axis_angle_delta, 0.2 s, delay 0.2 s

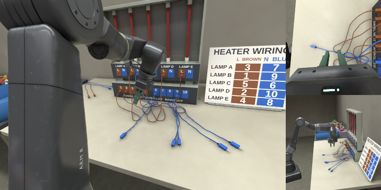R 600 -93 126, 8 41 -91, 98 -19 1, 27. Base. Camera 45 -176 430, 89 8 -45, 5 -99 -9

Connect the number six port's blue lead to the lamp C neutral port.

position: -5.1 3.8 -1.0; rotation: 0.00 0.01 1.00 36.3
base: 0.0 0.0 0.0
